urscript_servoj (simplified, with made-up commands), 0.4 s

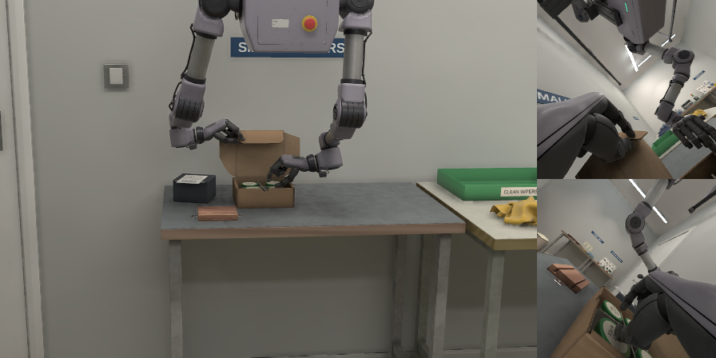R joints -17 -4 85 77 -79 -117, 237 1 85, 15 64 -75, -2 76 65, 11, tips 15 28 124, 22 66 125, 5 44 74, -11 40 66, -27 38 59. L joints 5 14 73 111 -99 -104, 356 107 218, -1 -88 -48, 9 48 -87, 0, tips 12 -41 123, 21 -53 125, 5 -45 63, -12 -42 56, -28 -40 51. Torso joints 753. Base. Camera -2296 384 671, 97 -14 -22, -14 -99 1
right: servoj([-0.2895, -0.0687, 1.4812, 1.3455, -1.3856, -2.0480])
right: rq_move(225)
right: set_thumb([0.015, 0.028, 0.124])
right: set_index([0.022, 0.066, 0.125])
right: set_middle([0.005, 0.044, 0.074])
right: set_ring([-0.011, 0.040, 0.066])
right: set_little([-0.027, 0.038, 0.059])
left: servoj([0.0855, 0.2435, 1.2774, 1.9314, -1.7318, -1.8225])
left: rq_move(255)
left: set_thumb([0.012, -0.041, 0.123])
left: set_index([0.021, -0.053, 0.125])
left: set_middle([0.005, -0.045, 0.063])
left: set_ring([-0.012, -0.042, 0.056])
left: set_little([-0.028, -0.040, 0.051])
set_torso([0.753])
set_base([0.000, 0.000, 0.0000])

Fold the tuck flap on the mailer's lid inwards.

right: servoj([-0.2829, -0.0669, 1.4605, 1.3454, -1.3811, -2.0610])
right: rq_move(227)
right: set_thumb([0.015, 0.026, 0.124])
right: set_little([-0.027, 0.038, 0.060])
left: servoj([-0.0391, 0.2914, 1.4727, 1.9808, -1.6080, -1.6635])
left: rq_move(254)
left: set_thumb([0.012, -0.040, 0.123])
left: set_index([0.021, -0.054, 0.125])
left: set_ring([-0.012, -0.042, 0.057])
left: set_little([-0.027, -0.040, 0.051])
set_base([0.000, 0.000, 0.0001])
